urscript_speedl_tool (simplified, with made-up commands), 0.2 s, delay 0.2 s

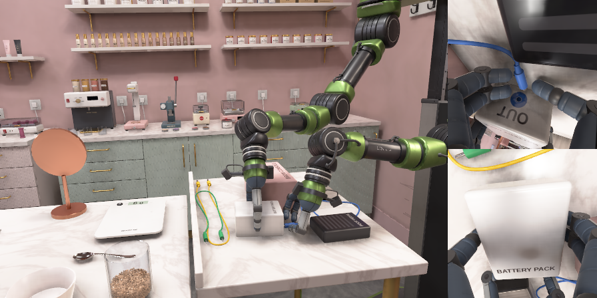R 70 363 745, 0 100 0, 1 0 100, 87, tips 0 -52 145, 12 52 147, -12 52 146. L 158 394 744, -37 88 30, -9 28 -95, 22, tips 0 20 128, 12 -20 130, -12 -20 131. Base. Camera 401, -1 24 97, 100 3 0

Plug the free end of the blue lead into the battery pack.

right: speedl(in_tool([0.000, 0.000, 0.000, 0.00, 0.00, 0.00]), a=5)
right: rq_move(30)
right: set_thumb([0.000, -0.049, 0.003])
right: set_index([0.000, 0.043, 0.000])
right: set_middle([0.000, 0.043, 0.000])
left: speedl(in_tool([0.000, 0.000, 0.000, 0.00, 0.00, 0.00]), a=5)
left: rq_move(199)
left: set_thumb([0.000, 0.000, 0.000])
left: set_index([0.000, 0.000, 0.000])
left: set_middle([0.000, 0.000, 0.000])
set_base([0.000, 0.000, 0.00])
